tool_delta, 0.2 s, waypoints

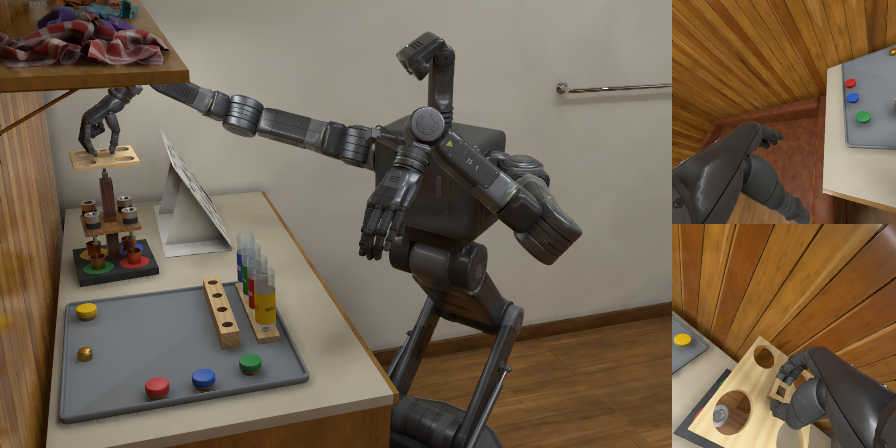R -586 518 1742, 1 100 0, -92 1 -40, 25, tips 15 27 124, 24 66 125, 6 66 125, -10 43 56, -22 42 50. L 95 530 1216, 0 100 0, 59 -1 81, 96, tips 15 12 123, 21 -106 124, 4 -106 125, -13 -107 122, -28 -104 102. Base. Camera 1665, 1 38 93, 100 -1 0

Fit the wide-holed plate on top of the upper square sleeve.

R499501507500500500485t502521493i499491498m499490496r500500500l500500500 L500500500 B500500500
